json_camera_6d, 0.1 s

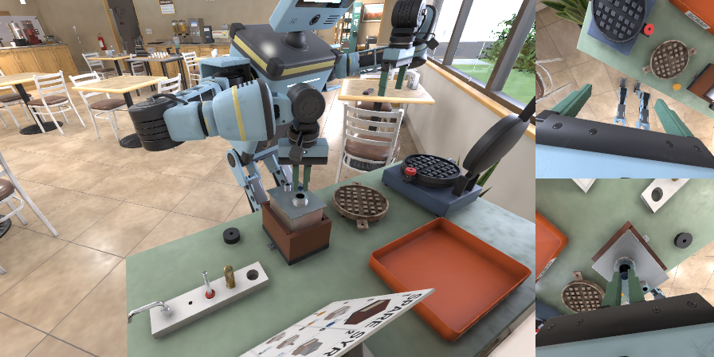R 83 18 612, 3 84 54, -100 0 6, 13. L 409 -299 804, 4 84 54, -75 38 -54, 110. Base. Camera 555, -3 -84 -54
{"right": {"position": [0.083, 0.018, 0.612], "rotation": [-0.050, 0.541, -0.840, -0.998, 0.000, 0.060], "gripper": 0.013}, "left": {"position": [0.409, -0.299, 0.804], "rotation": [0.663, 0.387, -0.641, -0.748, 0.385, -0.541], "gripper": 0.110}, "base": [0.000, 0.000, 0.000]}

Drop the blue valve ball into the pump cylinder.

{"right": {"position": [0.084, 0.026, 0.617], "rotation": [-0.050, 0.540, -0.840, -0.998, 0.000, 0.060], "gripper": 0.009}, "left": {"position": [0.409, -0.299, 0.804], "rotation": [0.663, 0.387, -0.641, -0.748, 0.385, -0.541], "gripper": 0.110}, "base": [0.000, 0.000, 0.000]}
